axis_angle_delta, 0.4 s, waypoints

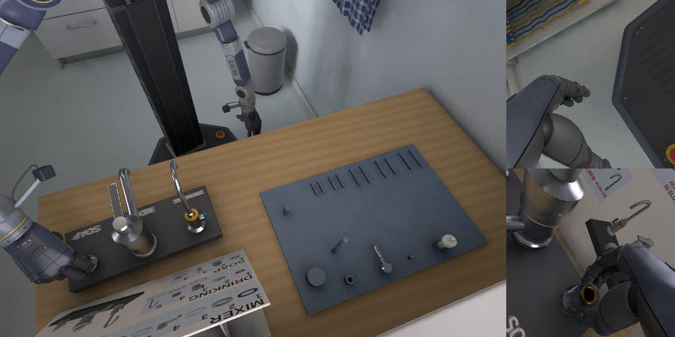R 480 -428 880, 0 0 -100, 96 27 0, 26, tips 14 26 124, 24 68 125, 6 67 125, -10 40 59, -21 40 53. L 82 239 436, -49 0 -87, -87 0 49, 96, tips 15 12 123, 21 -106 124, 4 -106 125, -13 -107 122, -28 -104 102. Base. Camera 803 -199 1505, -42 28 -86, 57 82 0

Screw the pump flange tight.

right position: 0.0 0.1 -0.1; rotation: 0.00 -0.01 -1.00 43.0; gripper: 1.2; thumb: 0.3 0.5 -0.1; index: 0.0 -0.2 0.0; middle: 0.0 -0.2 0.0; ring: 0.0 0.2 -0.1; little: 0.0 0.0 0.0
left rotation: -0.76 -0.65 0.00 0.2
base: 0.0 0.1 0.0
